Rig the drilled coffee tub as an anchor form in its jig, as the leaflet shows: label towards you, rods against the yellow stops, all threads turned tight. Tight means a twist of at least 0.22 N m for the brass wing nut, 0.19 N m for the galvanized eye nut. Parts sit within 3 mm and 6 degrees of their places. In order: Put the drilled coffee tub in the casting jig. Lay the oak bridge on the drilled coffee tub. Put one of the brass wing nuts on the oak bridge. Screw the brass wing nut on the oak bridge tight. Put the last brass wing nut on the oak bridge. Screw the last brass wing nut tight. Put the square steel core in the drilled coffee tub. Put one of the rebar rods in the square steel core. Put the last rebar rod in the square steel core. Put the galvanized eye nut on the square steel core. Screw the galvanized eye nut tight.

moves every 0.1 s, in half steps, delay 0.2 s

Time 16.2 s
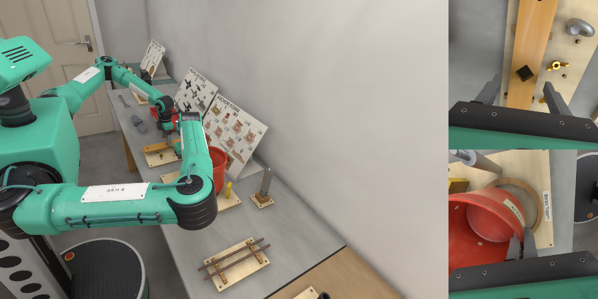C535 R479655429500600500412500452003e491597336 L441678512500600499548499412073e362599553

R473498483
R484498489
hold
R498498498
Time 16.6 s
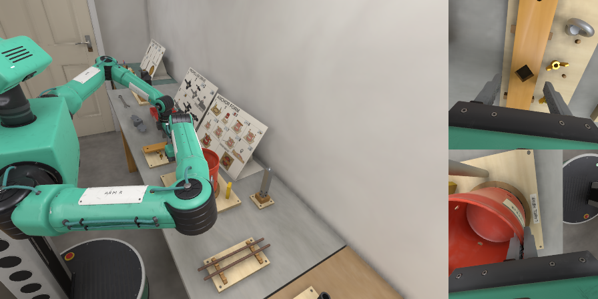C535 R473656425500600500412500452003e491597334 L441678512500600499548499412073e362599553

hold
hold
R498498498502502498500
hold
hold
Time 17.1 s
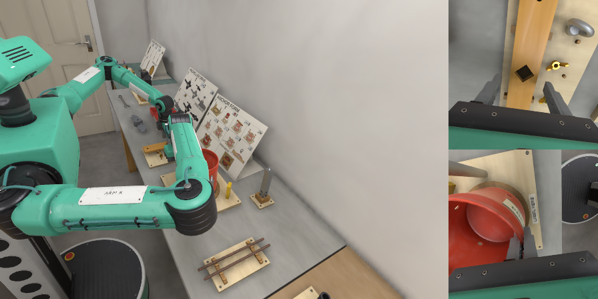C535 R473656425500600500412500452003e491597334 L441678512500600499548499412073e362599553

R500504500 L500516498
R500512502500498498500 L500534498
R500518502 L500540498500498498500
R498516500 L498534498
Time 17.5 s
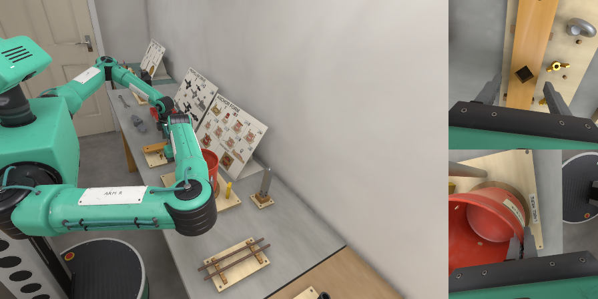C535 R473657426501600500412501452003e491598334 L441682511500600499548499412073e363601553

R498516498 L498518498
R498514498 L498504498
hold
hold
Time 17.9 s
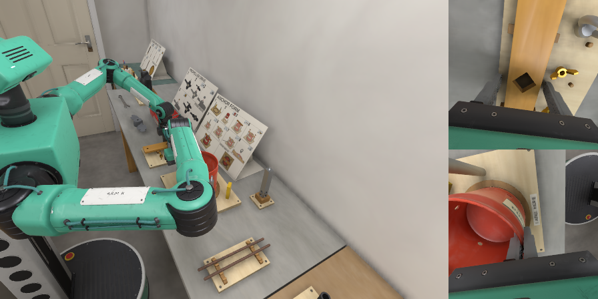C535 R473661426501600500412501452003e491599335 L441687512501600499548499412073e363603554

hold
hold
L498498498
L498496496
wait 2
L498498498
